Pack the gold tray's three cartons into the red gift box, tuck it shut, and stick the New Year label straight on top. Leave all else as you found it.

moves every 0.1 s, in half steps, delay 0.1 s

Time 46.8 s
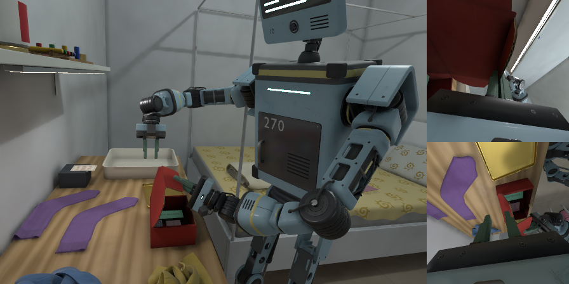C514 R447580490511589456597500524030e480525581 L473585457411462524541409509002e573575395

L498502498498498500500
L500496498503498487500
L502494498507498474500e513496475
L502490498510498461500
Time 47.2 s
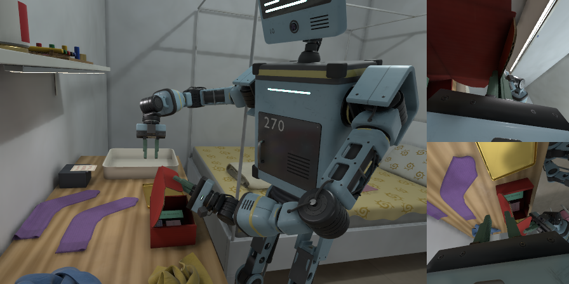C514 R447580490511589456597500524030e480525581 L473584457407470523533406508002e575574392

L500488498510498455500
L498486498510500455500e523508485
L493486497511500459500e505494485
L489484496512500461500e474466475
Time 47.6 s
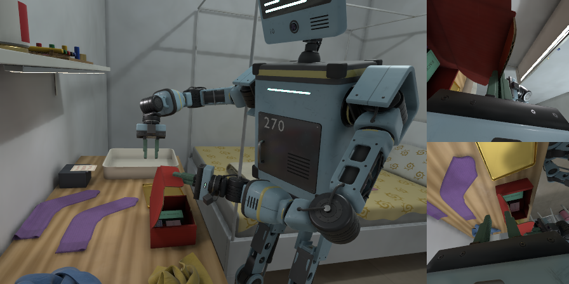C514 R447580490511589456597500524030e480525581 L473581457402500521500400500003e578574388

L485484495511500459500
L483484496511500457500
L480484494512500452500
L480486494512500450500
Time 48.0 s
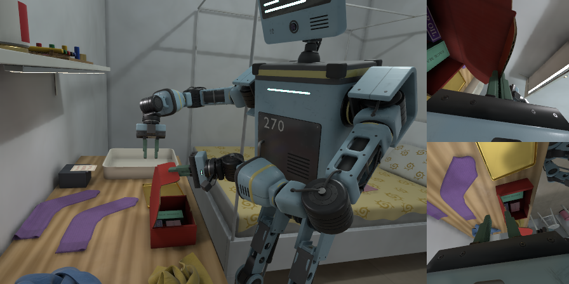C514 R447580490511589456597500524030e480525581 L469577456407530522468406492002e567560382

L483488496511500457500
L487492497508500470500
L494498499504500483500
L498500500
